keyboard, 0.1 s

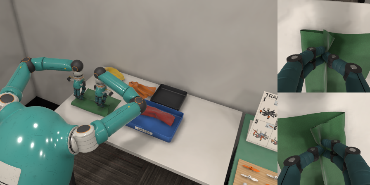R -174 1115 1224, 0 100 -1, -46 0 -89, 0, tips 0 -7 144, 12 4 146, -12 2 146. L -313 1113 1287, 1 100 0, 43 -1 90, 0, tips 0 5 145, 12 -5 146, -12 -6 147. Base. Camera 1163, 3 64 77, 100 -5 0

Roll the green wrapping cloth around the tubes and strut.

R> d1 f1 w2 k1 L> d1 f1 w2 k1 j1
